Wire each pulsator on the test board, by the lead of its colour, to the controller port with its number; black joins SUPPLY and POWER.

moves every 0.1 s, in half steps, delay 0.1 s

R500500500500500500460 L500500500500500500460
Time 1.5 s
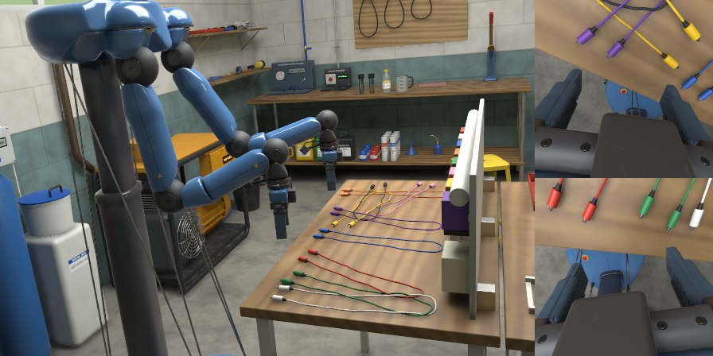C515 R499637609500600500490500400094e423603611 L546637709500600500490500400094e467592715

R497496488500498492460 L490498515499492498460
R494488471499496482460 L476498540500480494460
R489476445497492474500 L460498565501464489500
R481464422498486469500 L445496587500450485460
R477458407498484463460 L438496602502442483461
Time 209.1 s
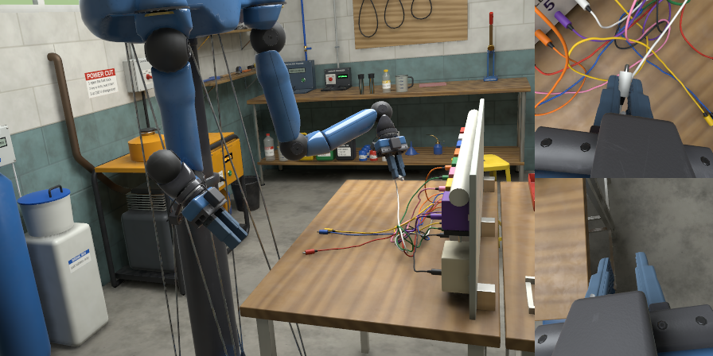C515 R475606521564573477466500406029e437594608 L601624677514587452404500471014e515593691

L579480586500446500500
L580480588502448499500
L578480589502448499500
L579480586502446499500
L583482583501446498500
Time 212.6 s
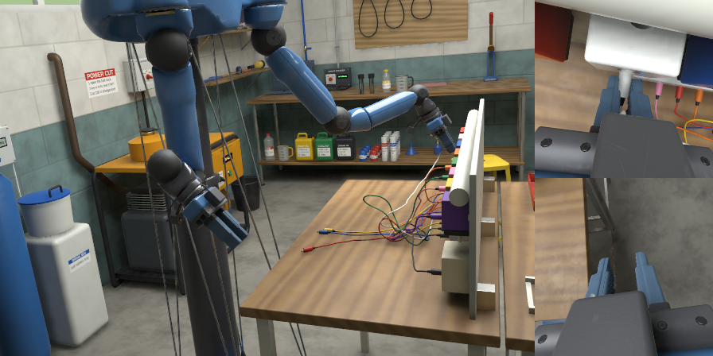C515 R475606520564573477466500406029e437594608 L656617714546587481462500407014e553577703

hold
L499498498499502498500
L499500498499502498514
hold
L498498499500500500500
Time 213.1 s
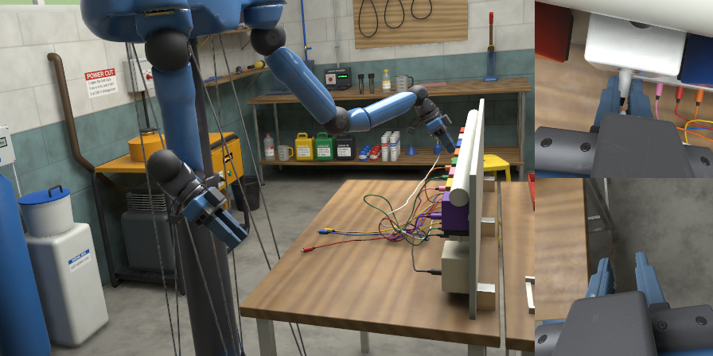C515 R475606521564573477466500406029e437594608 L656617714547586481462500408014e553577703

hold
L498496501500500500506
L488480503
L479462499
L481466470
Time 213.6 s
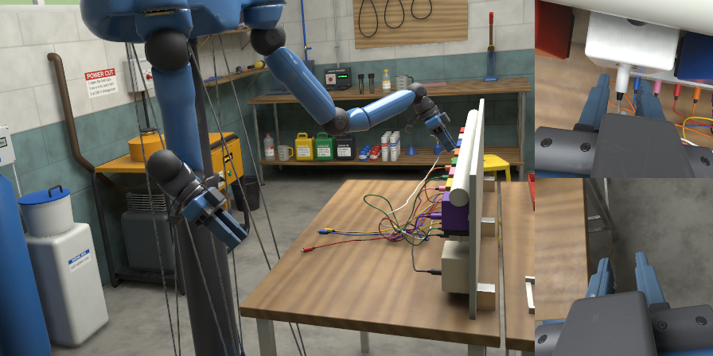C515 R475606521564573477466500406029e437594608 L655614714547586481462500408034e552578703

L487480437
L493500406
L491520391
L470528390500502500500
L450536385497512503500
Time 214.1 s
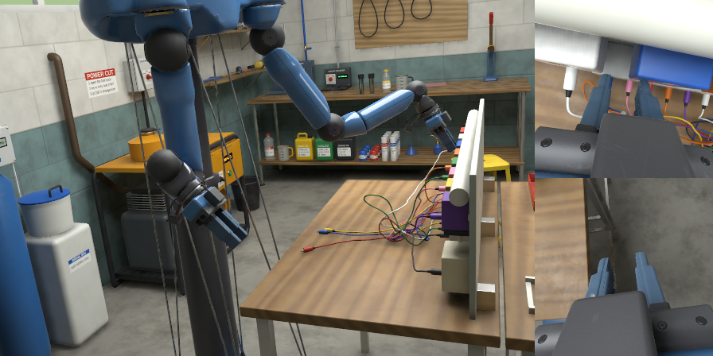C515 R475606521564573477466500406029e437594608 L650611695548586482463501407033e547581696

L441536406502532506500
L434524431504552507500
L428520449505562509500
L424518458506564509500
L425516460508566508500
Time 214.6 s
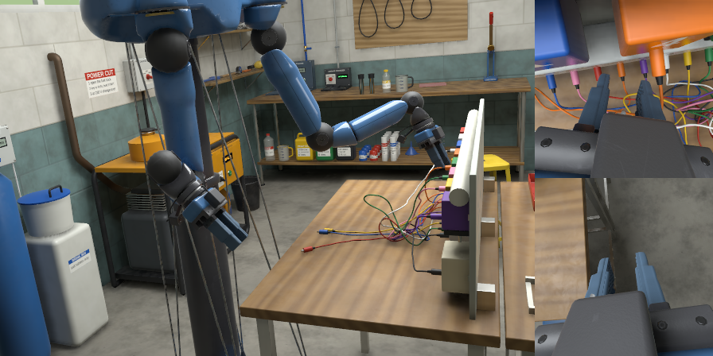C515 R475606520564573477466500406029e437594608 L633619672532589469429501430034e537587689

L425518460510566508500
L424516458510566506500
L425516460510564506500
L426516464509562504500
L425514468504562501500
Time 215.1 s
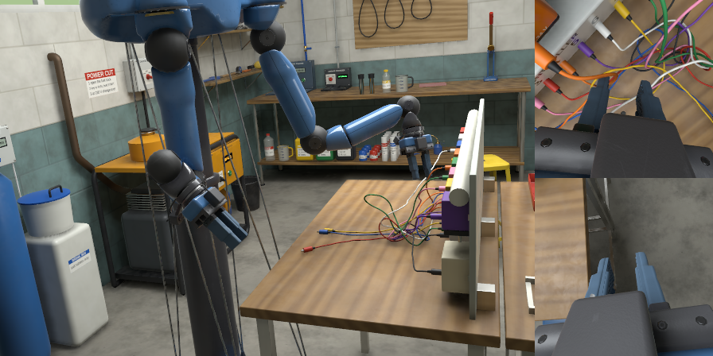C515 R475606520564573477466500406029e437594608 L612624662506594466401500484034e532589687

L427512474496558501500
L434510479494554502500
L445510488512546497500
L458510497534536489500
L465510501549532481500
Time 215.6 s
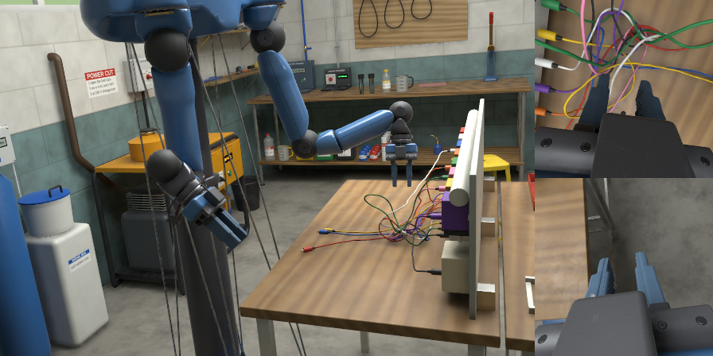C515 R475606521564573477466500406029e437594608 L595627656491596473406501533034e524591685

L468508503550532478500
L459506501538536479500
L449506497524544483500
L436508494509554494500
L425510491497560505500
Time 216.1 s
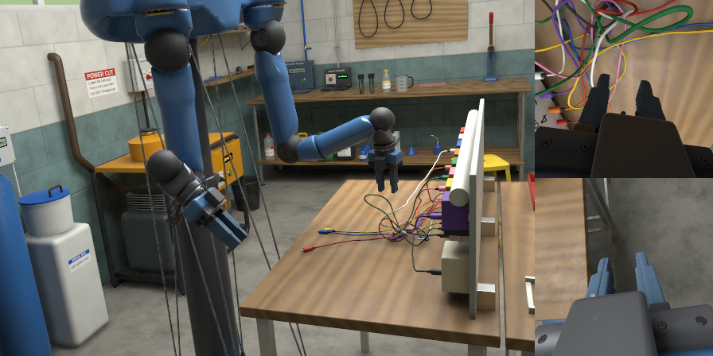C515 R475606520564573477466500406029e437594608 L583629655507599508425500566034e512593684

L421510492492564510500
L419510493494564510500
L419510493496564509500
L419510493498564507500
L420508495498564507500
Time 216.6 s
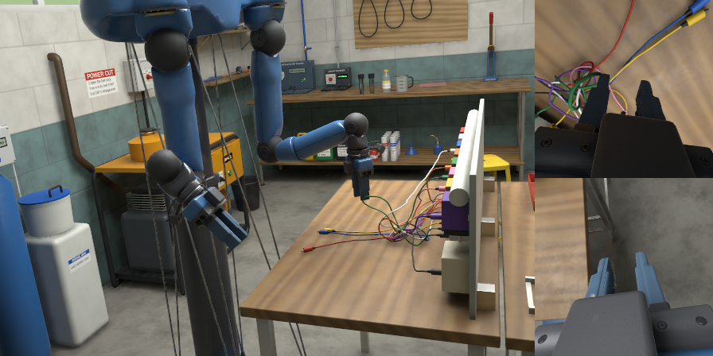C515 R475606521564573477466500406029e437594608 L561632653502600501476500597034e495594692

L424508496500560506500
L435508497499548504500
L449506497500536500500
L473502499500520500500
hold
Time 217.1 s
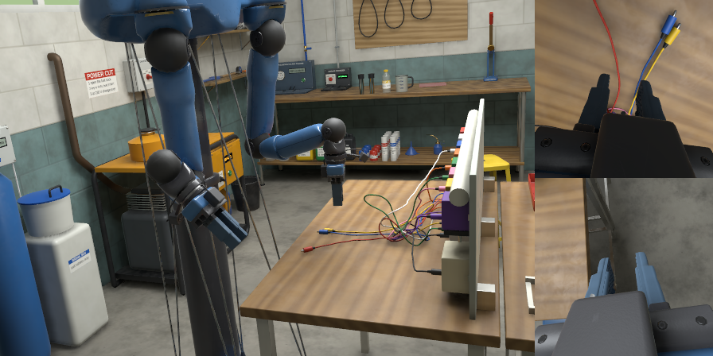C515 R475606521564573477466500406029e437594608 L543634652500600501522499598034e485591703

hold
hold
hold
L500500500 B500501500
B498507500
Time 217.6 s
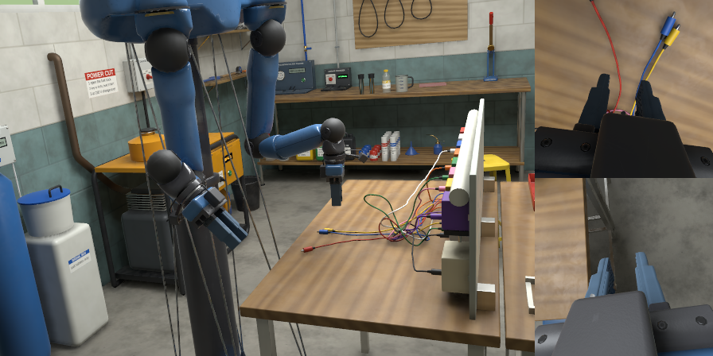C515 R475606520564573477466500406029e437594608 L543634652499600501522500598034e485591703

L500500500 B495518501
B492529501
B491535501
B490535501
B492529501
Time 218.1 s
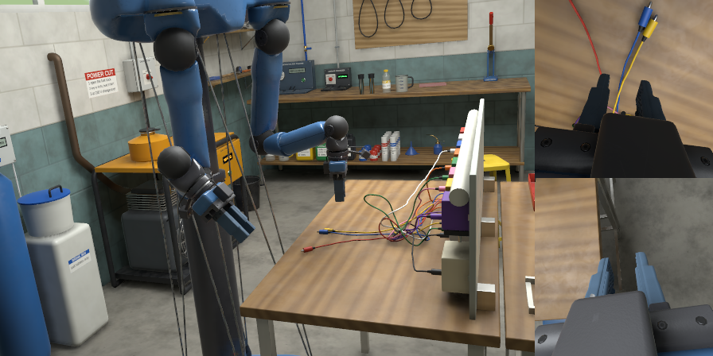C515 R480606533564573477466500406029e441594618 L548634664499600501522499598034e489591714

B495518501
hold
hold
hold
hold
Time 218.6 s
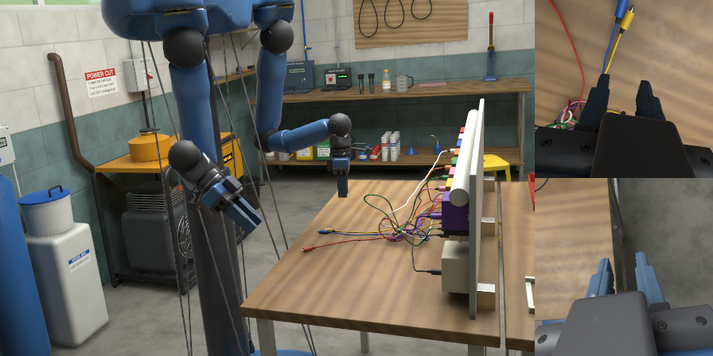C515 R483606539564573477466500406029e444594627 L551634671499600500522500598034e492591723

hold
hold
hold
hold
hold
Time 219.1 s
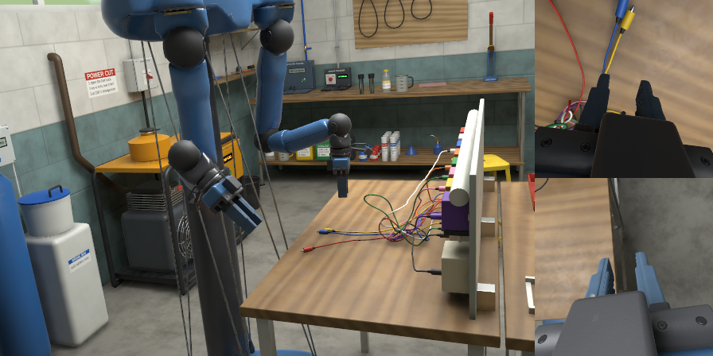C515 R483605540564573477467500406029e444594626 L551634672499600500522500598034e492591722

hold
L489518497503508510500
L477540500505518519500
L471552500507526525500
L468556498510530528500
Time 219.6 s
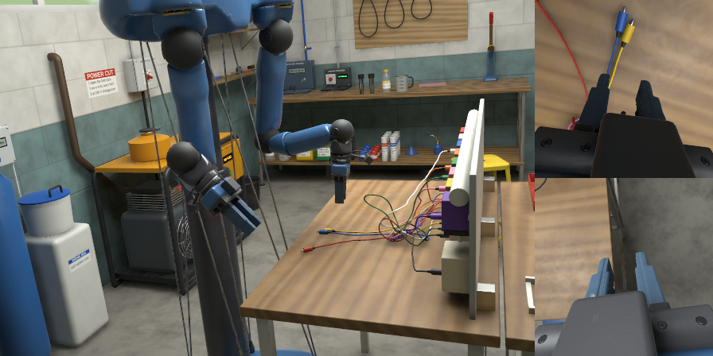C515 R483606539564573477467500406029e444594626 L547640671490599504530499595034e493592721

L472548497511524524500
L481532497507516517500
L489516497502508508500
hold
hold
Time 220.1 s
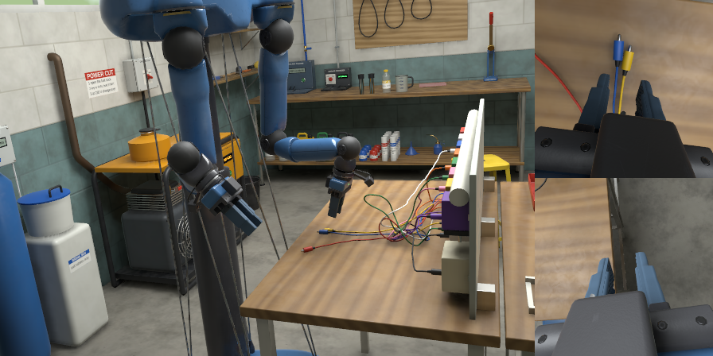C515 R483606539564573477466500406029e444594626 L542649670475596513546500589034e498593718

L501500502500500500500
hold
L498500501499500498480
L486502504498498494500
L469506508497494490500
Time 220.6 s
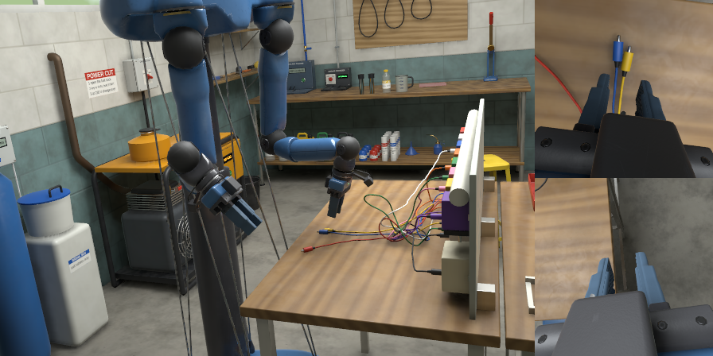C515 R483606539564573477467500406029e444594626 L541650670477596512546500589033e498593718

L450512514494492485500
L436516517491490482500
L440522516491490484500
L454528513492492488500
L473534507496496493500
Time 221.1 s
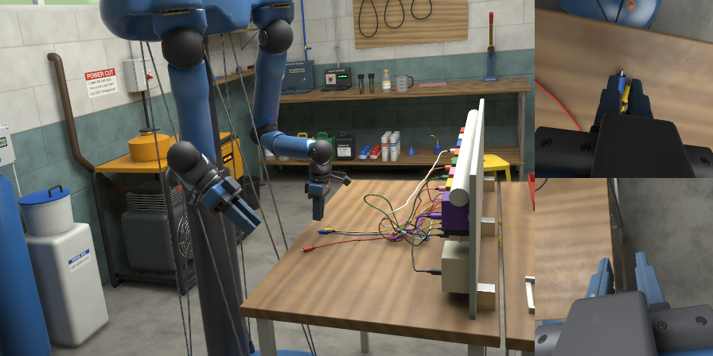C515 R483606539564573477467500406029e444594626 L527654674490599505538499592014e490588735

L490540503
L500538500
L500532500498500501500
L500524500
L500514500500500500486
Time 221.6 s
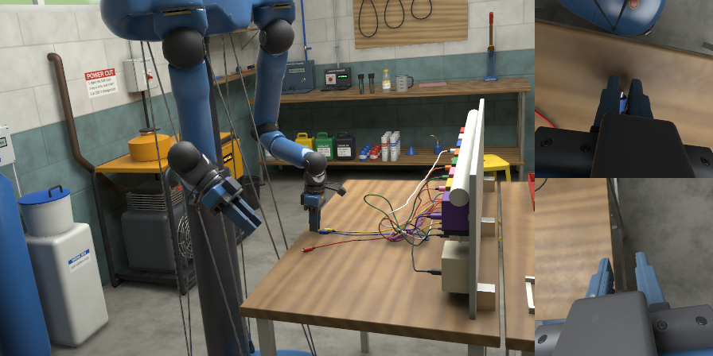C515 R483606539564573477467500406029e444594626 L525664674492600504537500593014e490586739

L500506500
hold
hold
hold
hold
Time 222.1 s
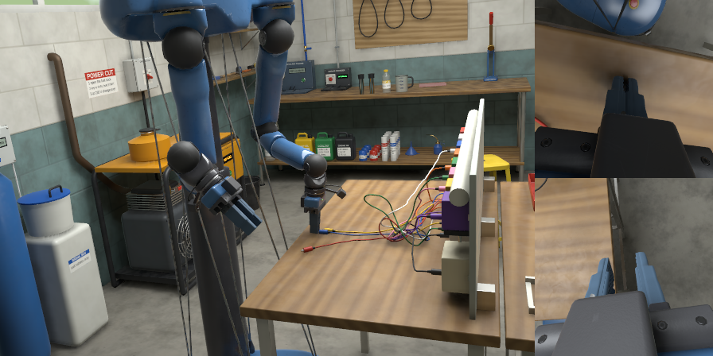C515 R483606539564573477467500406029e444594626 L525665674492600504537500593004e490587739

L499498498
L495496491500496500500
L490494480500490500500
L487496468500486500500
L485498461500484500500
L486502462500486500500
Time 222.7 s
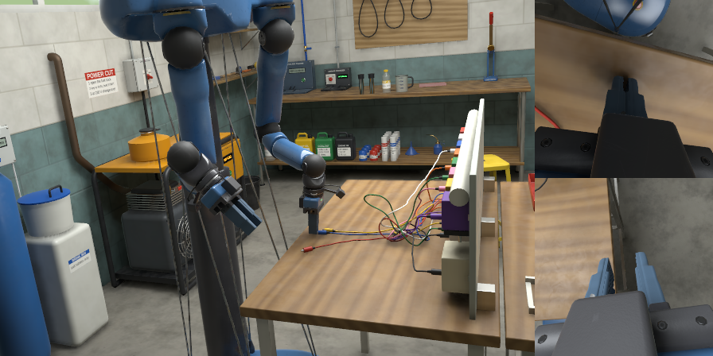C515 R483606539564573477467500406029e444594626 L524665670492600503531499595004e494587738

L488504472500488500510
L493502483
L496500495
hold
hold
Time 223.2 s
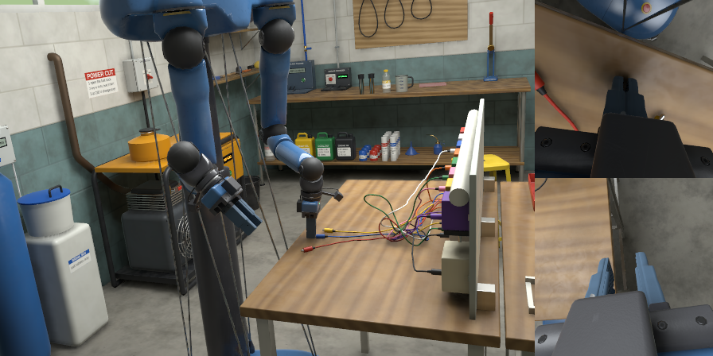C515 R483606539564573477467500406029e444594626 L521665664492600503523499597004e499589735

hold
L501498502
L505482503
L512466505501504504520
L540466516503516512500
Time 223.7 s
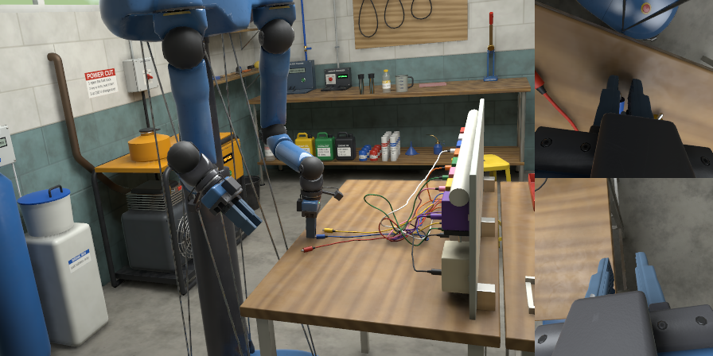C515 R483606539564573477467500406029e444594626 L522664664492600503523499597014e498589736

L567476527505528519500
L579486532508532521500
L577494531510532520500
L551498519508520512500
L521498507
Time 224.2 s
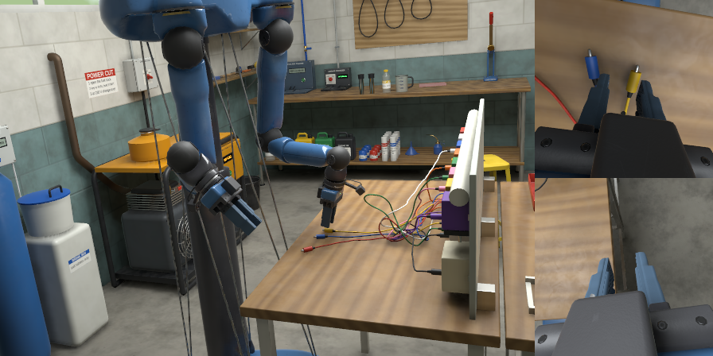C515 R483606539564573477466500406029e444594626 L538658671477597511545500589034e495592721

L503500503502502499500
hold
L498502501
L492520502
L489540505
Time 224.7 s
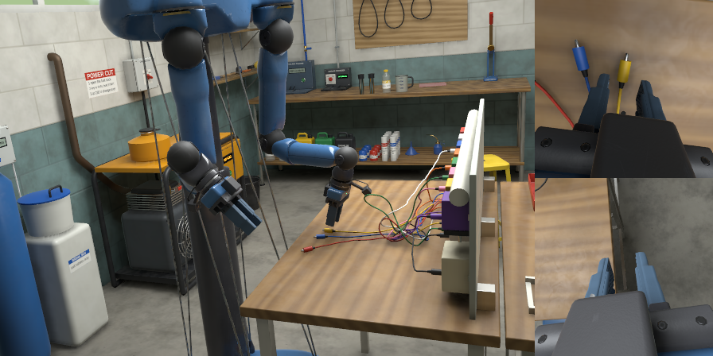C515 R483606539564573477467500406029e444594626 L540658672476596513548500588034e497592719

L489540505
L493528504
hold
L498504501
L498502501500500500466
